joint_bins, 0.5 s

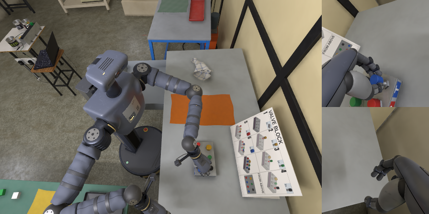R joints 91 86 -90 129 59 -70 60, 460 -365 1002, 0 0 -100, 98 -21 0, 44, tips 15 17 124, 24 76 125, 6 76 125, -10 40 66, -21 39 59. L joints 80 7 -87 86 47 -72 63, 570 -105 943, 0 0 -100, -94 34 0, 14, tips 15 -32 125, 23 -59 125, 6 -63 125, -10 -43 55, -22 -42 50. Torso joints 692. Base. Camera 535 -314 1919, -30 43 -85, 89 44 -10

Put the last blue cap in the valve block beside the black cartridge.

128 128 128 128 128 128 128 116 128 128 128 128 128 128 128 128 128 128 128 128 128 128 128 125 128 120 127 124 135 133 0 128 128 128 128 128 128 128 128 128 128 128 128 128 128 128 127 128 128 128
